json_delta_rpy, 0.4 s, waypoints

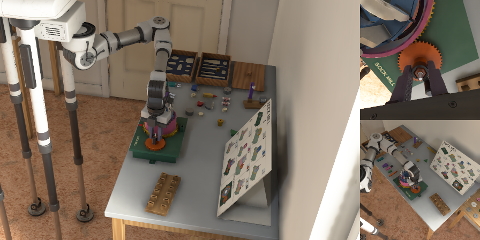R 569 -104 92, 1 -1 -100, 97 -25 1, 25. Base. Camera 841 -1561 1272, -10 80 -59, 99 16 5

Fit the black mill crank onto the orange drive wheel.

{"arm": {"position": {"x": 0.0, "y": 0.0, "z": -1.2}, "grip": 0.37}, "base": {"forward": -0.1, "left": 0.0, "turn_left": 0.0}}
